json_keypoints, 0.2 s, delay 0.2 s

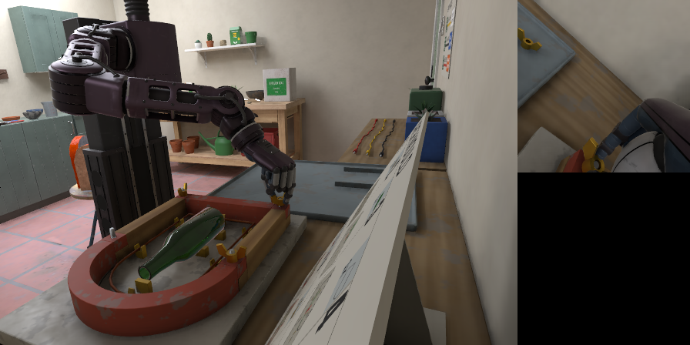R 604 -170 84, 3 -2 -100, 100 8 3, 4, tips 13 27 104, 14 50 106, 5 38 52, -9 36 47, -18 35 43. Base. Camera 919 -683 321, -55 78 -29, 83 56 -6
{"arm": {"points": [600.1, -167.7, 204.3, 592.1, -171.0, 84.0, 616.4, -169.0, 84.8], "thumb": [12.7, 27.0, 104.0], "index": [13.7, 49.9, 106.0], "middle": [5.4, 38.2, 52.3], "ring": [-8.7, 35.9, 47.2], "little": [-18.3, 35.0, 43.1]}, "base": [0.0, 0.0, 0.000]}

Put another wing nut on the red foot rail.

{"arm": {"points": [597.0, -167.8, 203.0, 591.2, -171.0, 82.7, 611.1, -169.5, 83.4], "thumb": [12.7, 27.9, 104.0], "index": [13.7, 48.8, 106.0], "middle": [5.4, 38.3, 52.3], "ring": [-8.8, 36.1, 47.2], "little": [-18.0, 35.0, 43.0]}, "base": [-0.2, 0.0, 0.000]}
